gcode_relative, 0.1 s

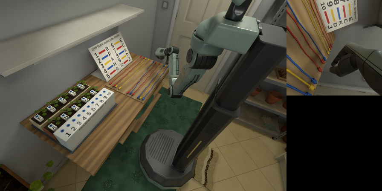R 443 -510 899, 8 -62 -78, 99 0 11, 0, tips 20 45 149, 22 68 151, 8 53 89, -13 48 80. Base. Camera 73 675 1613, 27 -64 -72, -88 -47 9

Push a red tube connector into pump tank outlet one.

G91 G1 X-0.3 Y0.3 Z-16.1 A0.0 B0.0 C-0.4 S0.0
